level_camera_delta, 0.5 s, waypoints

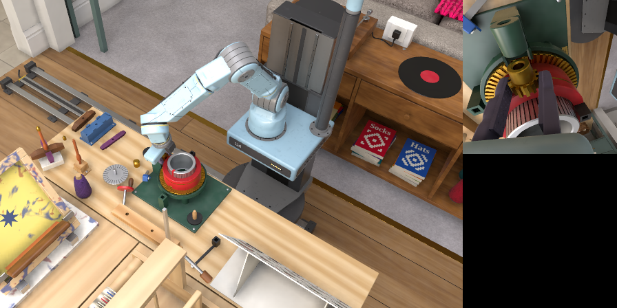R -173 1294 1056, 13 97 19, 55 -23 81, 31. Base. Camera 1423, 3 77 63, 100 -4 0

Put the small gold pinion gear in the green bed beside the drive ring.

R500528500500500500470 B500500500
